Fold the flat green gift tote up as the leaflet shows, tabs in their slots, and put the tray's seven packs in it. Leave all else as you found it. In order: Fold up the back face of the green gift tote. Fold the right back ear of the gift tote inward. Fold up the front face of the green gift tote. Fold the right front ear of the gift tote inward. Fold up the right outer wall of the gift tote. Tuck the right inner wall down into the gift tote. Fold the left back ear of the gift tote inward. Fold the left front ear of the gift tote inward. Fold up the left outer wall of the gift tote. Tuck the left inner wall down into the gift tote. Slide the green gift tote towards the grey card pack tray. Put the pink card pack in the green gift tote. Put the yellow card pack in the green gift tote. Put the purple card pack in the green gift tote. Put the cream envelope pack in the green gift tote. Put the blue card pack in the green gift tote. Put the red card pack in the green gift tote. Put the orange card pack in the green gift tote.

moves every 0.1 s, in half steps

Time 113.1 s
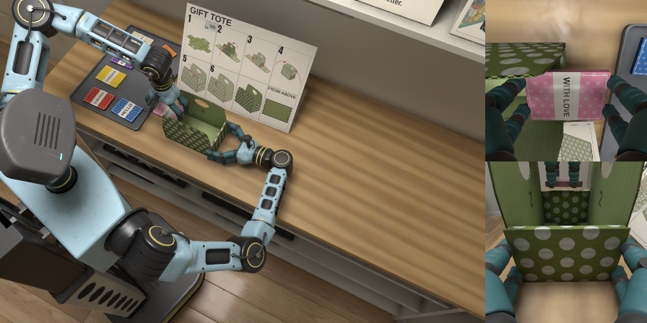C565 R485776395412517544545500590103t519442631i519561631m481560632r481442632e504757301 L448759412498600500411499545083t519550631i519450631m481451631r481550632e376682431

L611498437e623456435
L597510444e605482443
L572532457e582500458
L542558473e560510470
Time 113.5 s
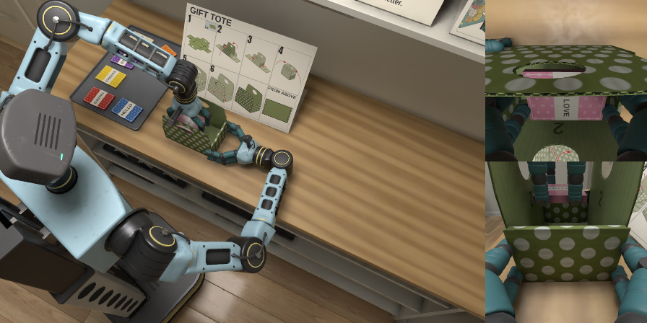C565 R485776395412517544545500590103t519442631i519561631m481560632r481442632e504757301 L464762403498600500411499545083t519550631i519450631m481451631r481550632e395676421

L519576487e546516481
L505570497t500494501i500509501m500509501r500492501e532516488
L500546500t500499500i500499500m500499500r500499500
Lt500502500i500498500m500498500r500502500
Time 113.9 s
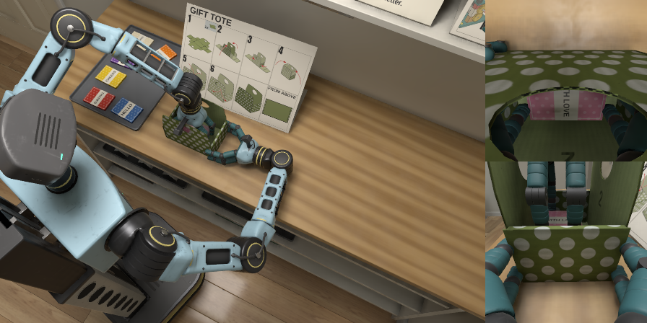C565 R485776395412517544545500590103t519442631i519561631m481560632r481442632e504757301 L465772403499600500411499545086t519551631i519449631m481449631r481551632e401679418

Lt500504500i500496500m500496500r500504500
Lt500508500i500494500m500493500r500508500
Li500494500
Lt500504500r500503500
